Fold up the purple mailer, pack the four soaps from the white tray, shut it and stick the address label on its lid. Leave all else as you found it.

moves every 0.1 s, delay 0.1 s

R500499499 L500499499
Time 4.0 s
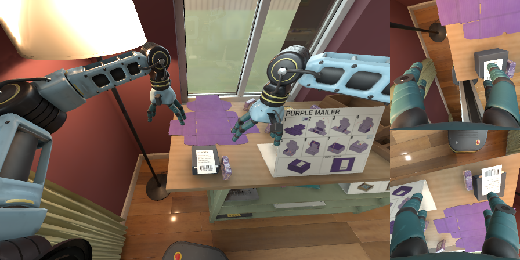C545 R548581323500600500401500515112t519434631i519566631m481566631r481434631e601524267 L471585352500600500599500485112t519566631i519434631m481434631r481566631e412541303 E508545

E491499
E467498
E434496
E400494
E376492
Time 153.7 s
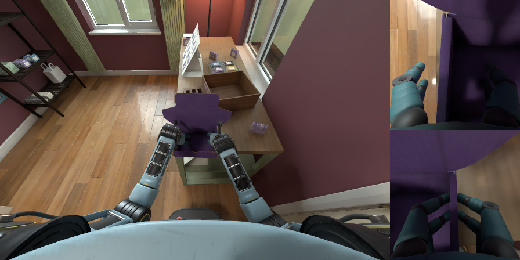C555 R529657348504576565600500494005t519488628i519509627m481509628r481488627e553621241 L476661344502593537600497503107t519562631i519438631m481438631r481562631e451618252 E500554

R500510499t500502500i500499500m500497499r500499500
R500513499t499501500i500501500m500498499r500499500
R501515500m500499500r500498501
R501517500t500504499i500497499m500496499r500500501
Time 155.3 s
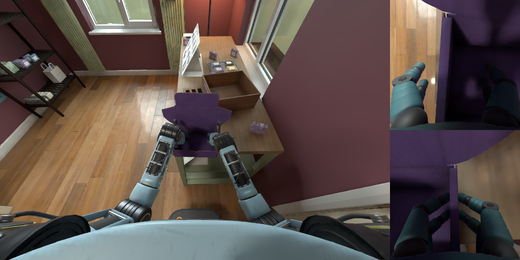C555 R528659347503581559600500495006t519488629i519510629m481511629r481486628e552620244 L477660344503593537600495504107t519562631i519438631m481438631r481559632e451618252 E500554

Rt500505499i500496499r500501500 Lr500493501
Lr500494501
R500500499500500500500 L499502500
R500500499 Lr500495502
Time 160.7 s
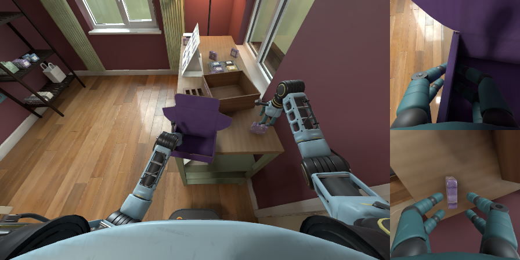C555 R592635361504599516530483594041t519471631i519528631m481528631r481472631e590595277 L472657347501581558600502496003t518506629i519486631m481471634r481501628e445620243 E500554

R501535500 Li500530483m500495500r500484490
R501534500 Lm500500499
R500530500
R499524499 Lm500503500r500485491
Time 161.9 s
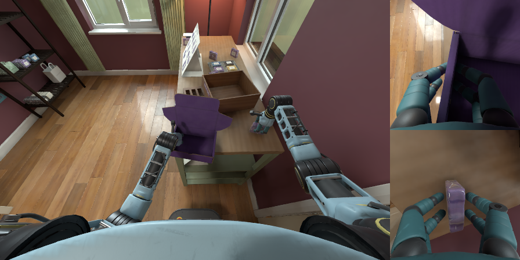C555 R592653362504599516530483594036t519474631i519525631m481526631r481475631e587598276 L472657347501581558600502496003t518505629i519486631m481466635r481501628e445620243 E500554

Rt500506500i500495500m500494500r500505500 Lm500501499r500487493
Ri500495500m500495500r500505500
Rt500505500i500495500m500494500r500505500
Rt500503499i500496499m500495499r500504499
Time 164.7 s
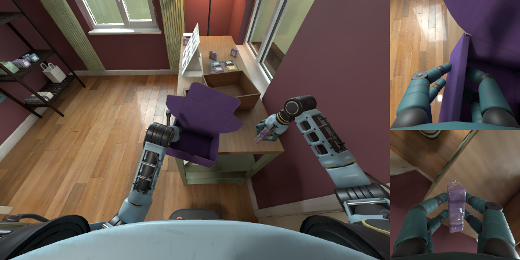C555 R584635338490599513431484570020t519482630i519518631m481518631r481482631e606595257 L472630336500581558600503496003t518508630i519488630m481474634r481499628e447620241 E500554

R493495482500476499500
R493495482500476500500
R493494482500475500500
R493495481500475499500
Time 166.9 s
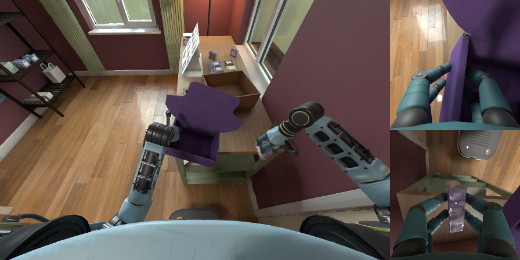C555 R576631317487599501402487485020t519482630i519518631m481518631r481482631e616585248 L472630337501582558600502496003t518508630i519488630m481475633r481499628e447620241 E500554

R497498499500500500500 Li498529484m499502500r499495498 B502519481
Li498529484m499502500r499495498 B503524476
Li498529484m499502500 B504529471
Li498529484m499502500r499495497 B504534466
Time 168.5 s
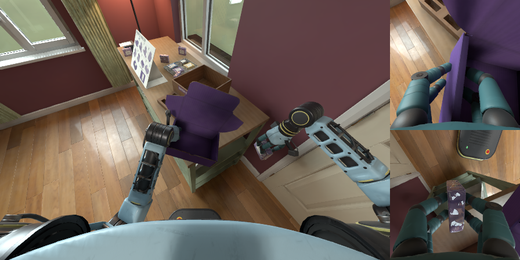C555 R576630317486599501402487485020t519482630i519518631m481518631r481482631e619586251 L472630337501582558600502496003t518508630i519488630m481475633r481499628e450620240 E500554

Lt502481489i498529483m498502500r499495497 B513575424
Rt500517493r500529485 Li498529483m498503499r499495497 B512576423
Li498529483m498503499r499495497 B512576423
Li498529483m498502499r499495497 B513576423
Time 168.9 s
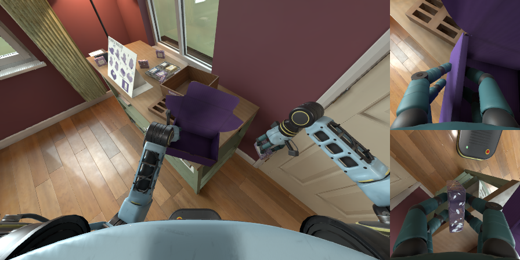C555 R576631317486599501402487485020t519482630i519518631m481518631r481482631e619586251 L472630337501582558600502496003t518508630i519488630m481475633r481499628e450620240 E500554

Li498529483m498502500r499494497 B513575424
Li498529483m498502500r499494497 B512574425
Li498529483m498502500r499494497 B512573427
Li498529484m498502500r499494497 B512571428
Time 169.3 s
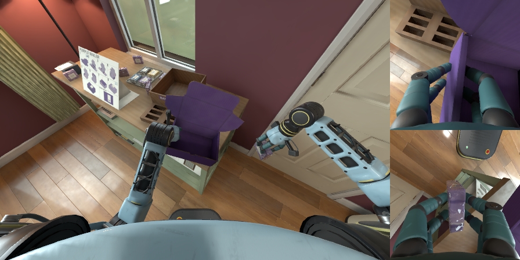C555 R576630317486599501402487485020t519482630i519518631m481518631r481482631e619586251 L473630337501582558600502496003t518508630i519488630m481475633r481500628e450620240 E500554

Li498529484m498502500r499494497 B511569430
Li498529484m498502500r499494497 B510566433
R500499499 Li498529484m498502500r499494497 B510563436
Li498529484m498502500r499494497 B509560439
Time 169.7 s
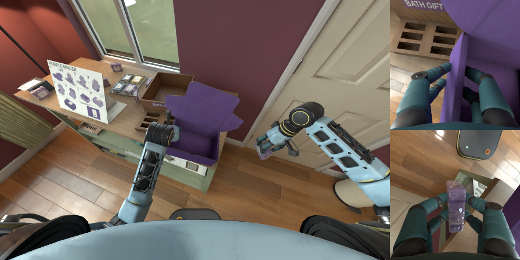C555 R576630317486599501402487485020t519482630i519518631m481518631r481482631e619586250 L473630337501582558600502496003t518508630i519488630m481475633r481500628e450620240 E500554

Li498529484m498502500r499494497 B508557443
Li498529484m498502500r499494497 B507553447
Li498529484m498502500r499494497 B507548452
Li498529484m498502499r499494496 B506543456
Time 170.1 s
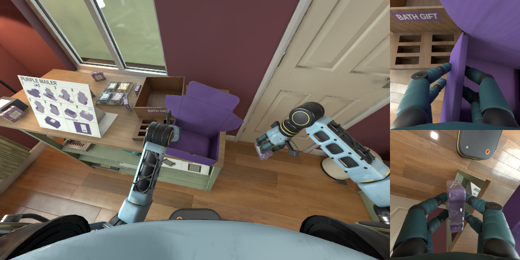C555 R576630317486599501402487485020t519482630i519518631m481518631r481482631e618585249 L473630337501582558600502496003t518508630i519488630m481475633r481500628e449620240 E500554

Li498529484m498502499r499494496 B505539461
Li498529484m498502499r499494496 B505534465
Li498529484m498502500r499494497 B504529471
Li498529484m498502500r499494497 B503524476
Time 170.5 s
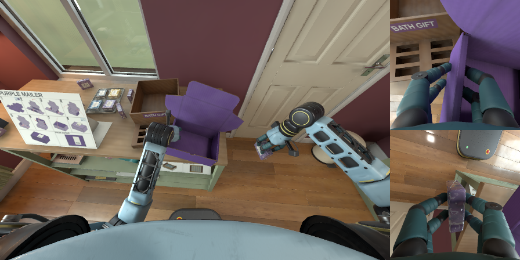C555 R576630317486599501402487485020t519482630i519518631m481518631r481482631e617585249 L473630337501582558600502496003t518508630i519488630m481476633r481500628e449620241 E500554

Li498529484m498502500r499494497 B502518482
Li498529484m498502500r499494497 B501512487
Li498529484m498502500r499494497 B500507493
Li498529484m498502500r499494497
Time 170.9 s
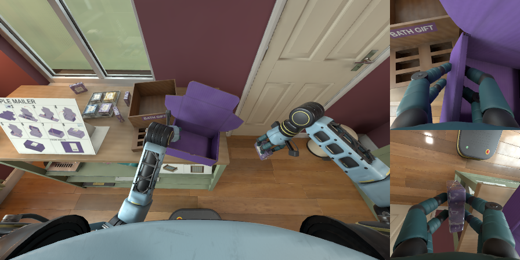C555 R576630317487599501402487485020t519482630i519518631m481518631r481482631e617585247 L473630336501582558600502496003t518508630i519488630m481476633r481500628e448620241 E500554

Li498529484m498502500r499494497
Li498529484m498501500r499493497
Li498529484m498501499r499493496
Li498529484m498502499r499493496
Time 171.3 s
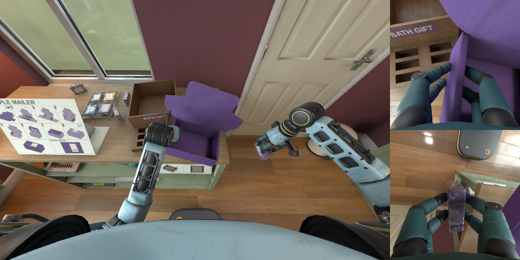C555 R576631317486599501402487485020t519482630i519518631m481518631r481482631e616585247 L472630337501582558600502496003t519508630i519488630m481475634r481500628e447620241 E500554

Li498529484m498502499r499494496
Li498529484m498502500r499494497
Li498529484m498502500r499494497
Li498529484m498502500r499494497
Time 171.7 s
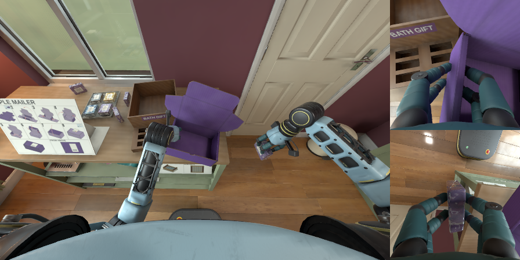C555 R576630317486599501402487485020t519482630i519518631m481518631r481482631e616585247 L472630337501582558600502496003t519508630i519488630m481475633r481500628e447620241 E500554

Li498529484m498502500
Li498529484m498502499r499494496
Lt501481488i498529484m498502499r499494496
Li497529484m498501499r499494496
L503499501i497529484m498501500r499494497
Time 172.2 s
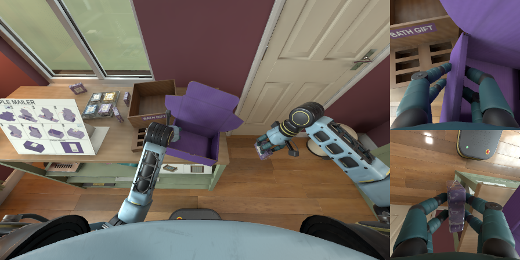C555 R576630317486599501402487485020t519482630i519518631m481518631r481482631e616585247 L472630337501582558600502496003t518508630i519488630m481475633r481500628e447620241 E500554

L512499507500499499500i497529484m498501500r499494497
L525499515i497529484m498502500r499494497
L539499524500498498500i497529484m498502500r499494497e513493535
L549500531500498498500i497529484m498502500r499494497e507489549
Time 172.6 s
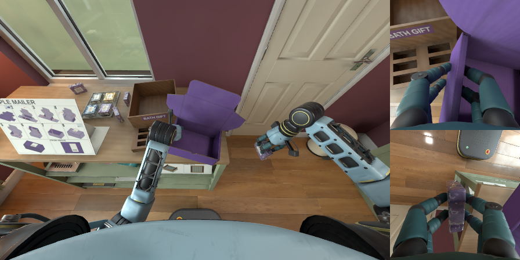C555 R576630317486599501402487485020t519482630i519518631m481518631r481482631e616585247 L476630339500582558600502496003t518508629i519488630m481475633r481499628e449620244 E500554

L552500538500497498500i497529484m498502500r499494497e501483560
L545502545i497529484m498502500r499494497e500477565
L531504554500498498500i497529484m498502500r499494497e504472561
L517506561i497529484m498501500r499494497e508469554
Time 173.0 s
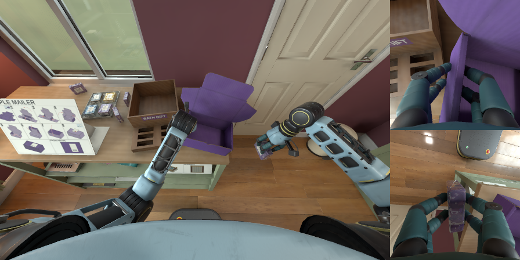C555 R576630317486599501402487485020t519482630i519518631m481518631r481482631e616585247 L492630350499582557600501499003t518508629i519488630m481475633r481500628e451615261 E500554

L506507565i497529484m498501500r499494497e512466548
L500511562i497529484m498502500e512466543
L497517555i497529484m498502499r499494496
L497525541i497529484m498502499r499494496
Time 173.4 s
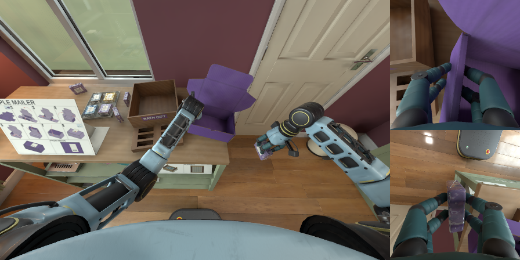C555 R576631316486599501402487485020t519482630i519518631m481518631r481482631e616585247 L496634370499582557600501501003t518508629i519488630m481475634r481500628e454605277 E500554

L497532524i497529484m498501500
L498536511i497529484m498501500r499494497
L498537503i497529484m498501500r499494497
L498533500i497529484m498502500r499494497
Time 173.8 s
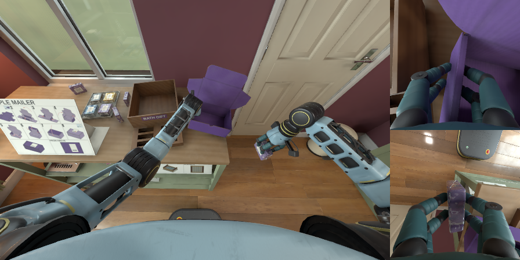C555 R576631316486599501402487485020t519482630i519518631m481518631r481482631e616585247 L496643381499582557600500500003t518508629i519488630m481475633r481500628e457598283 E500554

L498528498t501480488i498529483m500500501
L499523498i498530483
L499520498i498530482
L499515498500500500500t501489495i499518492r500497499
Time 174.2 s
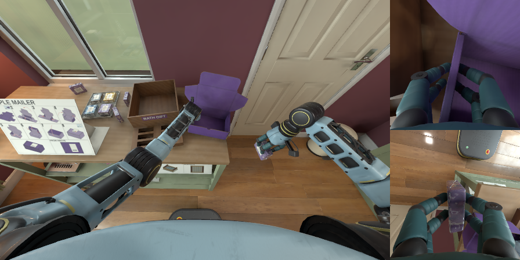C555 R576631316486599501402487485020t519482630i519518631m481518631r481482631e616585247 L496653382500582557600500500003t518506629i519487631m481476634r481500628e458597284 E500554

L498509498t500499500i500502500m500501500r500499500
Lt500502500i500498500m500499499r500501500
L499501499t500504500i500497499m500496499r500503499
Lt500511500i500492499m500492498r500514500
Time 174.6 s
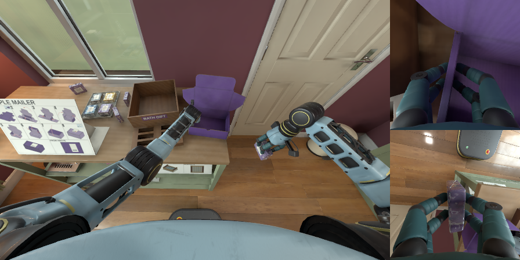C555 R576631316486599501402487485020t519482630i519518631m481518631r481482631e616585247 L496657382500582557600500500006t519508629i519485632m481475634r481502629e459596284 E500554

Rt500516494i500472486 Lt500513501i500491499m500495498r500520501
Lt500510501i500495500m500498497r500520501
Lt500505501i500499500m500502497r500510501
Lm500503498r500503501
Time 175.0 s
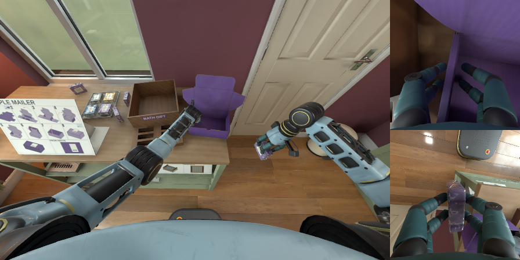C555 R576631316486599501402487485020t519482631i519518631m481518631r481482631e616585247 L496657382500582557600500500026t519520630i519477631m481470632r481519630e459596284 E500554

Lm500503499
L499494497t500500501m500503500
L499485494
L499471490
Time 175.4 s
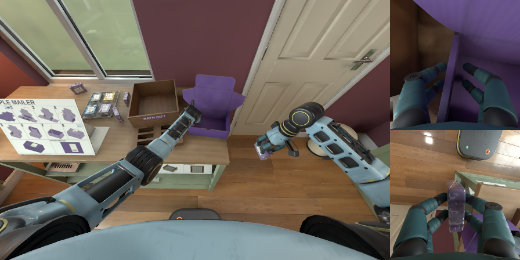C555 R576631316486599501402487485020t519482631i519518631m481518631r481482631e616585247 L496657382500582557600500500027t519522631i519478631m481473630r481522631e459596284 E500554

L498457485m500504501
L496446481t500509500i500491501m500495501r500509501e487515490
L493440478499501500500m500495501
R494499500 L485440475498503501500r500508500
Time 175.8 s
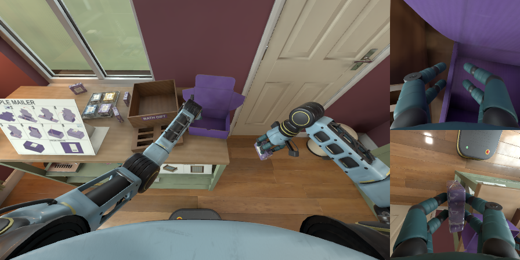C555 R576631316486599501402487485020t519482631i519518631m481518631r481482631e616585247 L496643377500582558600500500035t519526631i519475631m481473631r481525631e456601280 E500554

R484499503 L474446472496505501500
R470499507 L462453469494507501500
R455499511500501500500 L453459469493508501500
R443500514499501500500 L447464469493508501500t500510500i500490500m500489500r500510500
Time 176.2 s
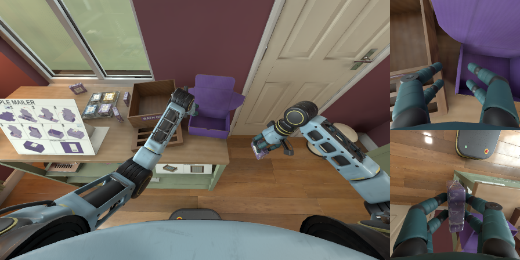C555 R570631318486599501402487485020t519482631i519518631m481518631r481482631e614588250 L488626369503584554600500494044t519530631i519470631m481470631r481531631e450606277 E500554

R435500516 L443470472493508501500t500522500i500478500m500478500r500522500
R432500517e463515545 L439476474494507501500t500524500i500476500m500475500r500524500e465504495
R432499517500501500500 L436483477494506502500i500482499e463503494
R432500517500501500500 L433488480495505502500m500491499e462502492
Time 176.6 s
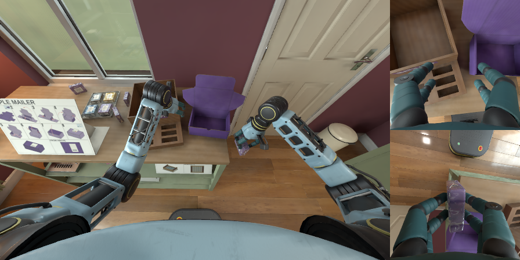C555 R553631323486599500402486486020t519482631i519518631m481518631r481482631e603595262 L473617361507587549599500487080t519549632i519453632m481453632r481547632e440609275 E500554

R432500517e457502542 L432492482496504501500e463502490
R433500516e456499540 L431495483496504501500
R436500516500501500500e456497536 L430496484496504501500
R444500514499501501500 L431496484496504501500
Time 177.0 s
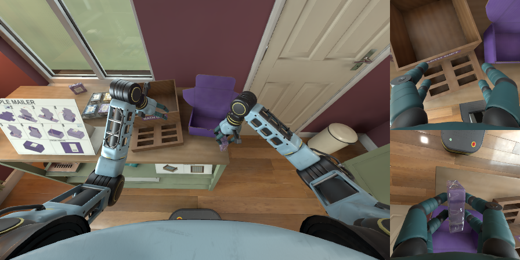C555 R529632329487599499402487487020t519482631i519518631m481518631r481482631e590597275 L449614354508589544598500481096t519556631i519444631m481444631r481556631e428610271 E500554

R456499511 L431496484497503501500
R471499506 L432496484497503501500
R485499503 L433496484497503501500
L435496484497504501500e459486487
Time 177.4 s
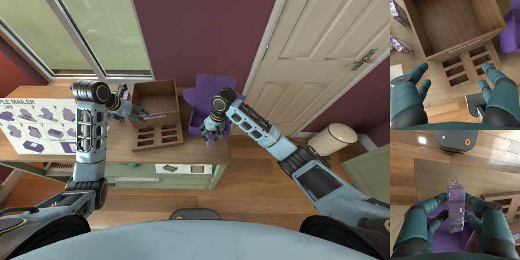C555 R516632333487599498402487488020t519482631i519518631m481518631r481482631e578596283 L427613349510591540597500476096t519556631i519444631m481444631r481556631e418609266 E500554

L438496485497504501500e449479483
R500499499 L445496487497503501500e447475481
L456496490e456476483
L471497493499501500500e469481488
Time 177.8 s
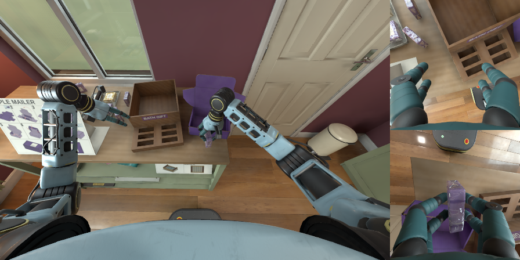C555 R515632334486599498402486488020t519482631i519518631m481518631r481482631e577596284 L407612345511592537596500472096t519556631i519444631m481444631r481556631e403604261 E500554

L485498495
hold
hold
hold
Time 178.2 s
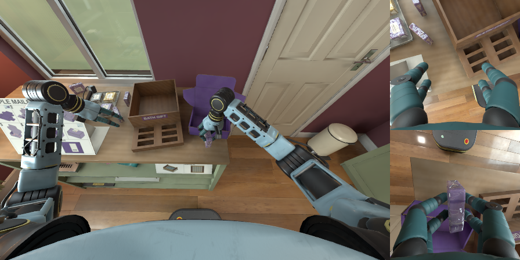C555 R515632334486599498402486488020t519482631i519518631m481518631r481482631e577596284 L401612344511593536596500472096t519556631i519444631m481444631r481556631e395600258 E500554

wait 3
R502499499 L502499499
R503500499 L503499499
hold
hold
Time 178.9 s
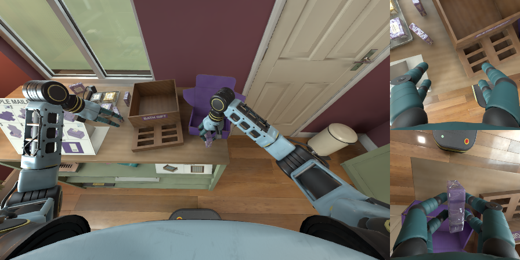C555 R515632334486599498402486488020t519482631i519518631m481518631r481482631e577596284 L402612344511593536596500472096t519556631i519444631m481444631r481556631e395600258 E500554

R502499499
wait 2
R492503501
R483508504
R473514507 L501499498
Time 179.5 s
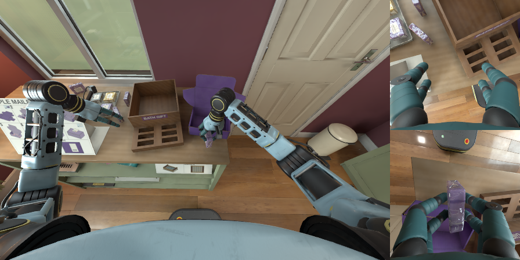C555 R515632334486599498402486488020t519482631i519518631m481518631r481482631e577596284 L402612344511593536596500472096t519556631i519444631m481444631r481556631e395600258 E500554

R467517509
R467521510
R470524509
R478527508
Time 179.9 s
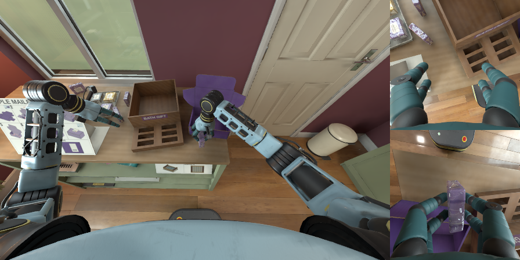C555 R505638337486599498402486488020t519482631i519518631m481518631r481482631e569596287 L402612344511593536596500472096t519556631i519444631m481444631r481556631e396600258 E500554

R486529507
R493529505
R497527503
R500522501
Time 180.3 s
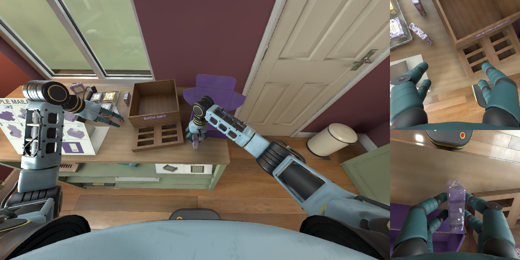C555 R500646339486599498402486488020t519482631i519518631m481518631r481482631e562596287 L402612344511593536596500472096t519556631i519444631m481444631r481556631e396600258 E500554

R501517500t500512496i500478490m500479491r500523489
R501510499t500504499i500492498m500493498r500508498
Rt500499500i500501500m500501500r500499500
Rt500497500i500503500m500503500r500497500
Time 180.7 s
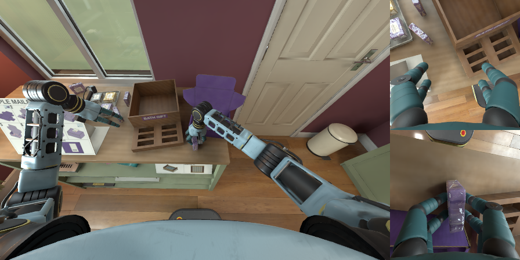C555 R499653340486599498402486488021t519481631i519518631m481518631r481482631e560597286 L402612344511593536596500472096t519556631i519444631m481444631r481556631e396600258 E500554

Rt500495500i500505500m500505500r500495500
Rt500491500i500508500m500509500r500492500 L501499500
Rt500494500m500507500
hold
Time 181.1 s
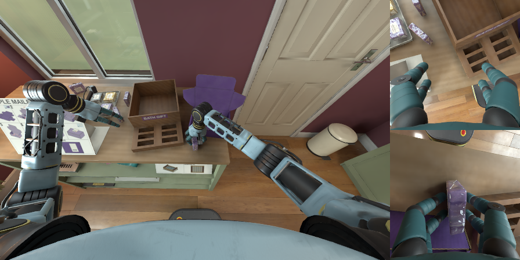C555 R499654340486599498402486488032t519476631i519523631m481524631r481476631e560598286 L402612344511593536596500472096t519556631i519444631m481444631r481556631e396600258 E500554

Ri500502500
hold
R501498499
R501488498
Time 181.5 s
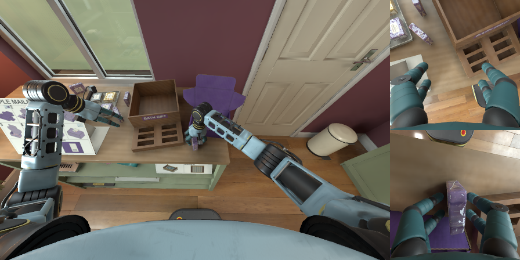C555 R499654340486599498402486488040t519472631i519528631m481528631r481472631e560598286 L402612344511593536596500472096t519556631i519444631m481444631r481556631e396600258 E500554

R502476496t500504500i500495500m500495500r500505500
R503460493500501500500
R506452490499504501500t500504500i500495500m500495500r500505500
R512457487497509502500t500504500i500495500m500495500r500505500
